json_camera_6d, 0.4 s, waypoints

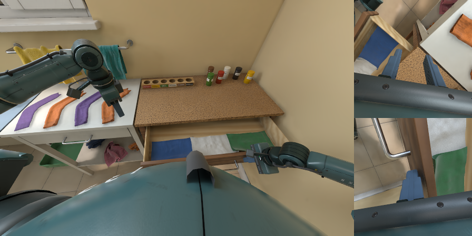R 325 194 549, -14 39 91, -9 -92 38, 0. L -233 -33 471, 0 64 77, -60 -61 51, 43. Base. Camera 1272, 0 -65 -76
{"right": {"position": [0.325, 0.194, 0.549], "rotation": [-0.986, 0.028, -0.165, -0.091, -0.919, 0.385], "gripper": 0.000}, "left": {"position": [-0.233, -0.033, 0.471], "rotation": [-0.801, 0.461, -0.381, -0.598, -0.614, 0.515], "gripper": 0.043}, "base": [0.000, 0.000, 0.000]}

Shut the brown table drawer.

{"right": {"position": [0.320, 0.158, 0.579], "rotation": [-0.985, 0.032, -0.168, -0.092, -0.927, 0.363], "gripper": 0.000}, "left": {"position": [-0.233, -0.033, 0.472], "rotation": [-0.801, 0.460, -0.382, -0.598, -0.613, 0.515], "gripper": 0.043}, "base": [0.000, 0.000, 0.001]}
